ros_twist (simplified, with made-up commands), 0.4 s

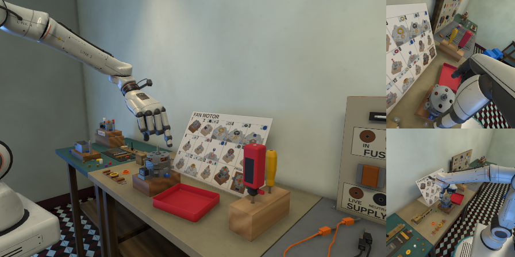R 529 -156 183, 14 -5 -99, -19 -98 2, 87, tips 22 -9 176, 21 136 180, 9 62 106, -14 58 94, -30 55 85. Base. Camera -80 -742 366, 81 56 -17, 57 -82 -1

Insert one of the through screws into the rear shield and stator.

twist: {linear: {x: 0.049, y: 0.059, z: -0.030}, angular: {x: -0.02, y: 0.14, z: 0.35}}
gripper: {position: 0.061}
thumb: {thumb_x: 0.000, thumb_y: 0.042, thumb_z: 0.001}
index: {index_x: -0.001, index_y: -0.031, index_z: 0.002}
middle: {middle_x: 0.000, middle_y: 0.000, middle_z: 0.000}
ring: {ring_x: 0.000, ring_y: 0.000, ring_z: 0.000}
little: {little_x: 0.000, little_y: 0.000, little_z: 0.000}
cmd_vel: {linear: {x: 0.000, y: 0.000}, angular: {z: 0.000}}
